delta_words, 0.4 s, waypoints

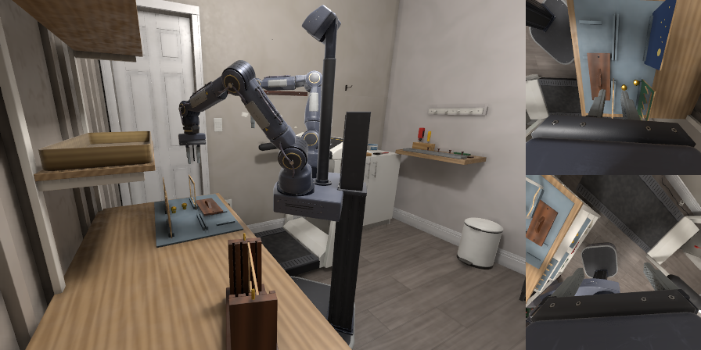R -33 76 1437, 0 100 0, 37 0 93, 110. L -308 211 1059, 1 100 0, -93 1 -36, 28. Base. Camera 471, 0 25 97, 100 0 0

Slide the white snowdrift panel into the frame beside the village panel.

R right 0 L left 39 down 27 away 87 ccw 2 B500500500
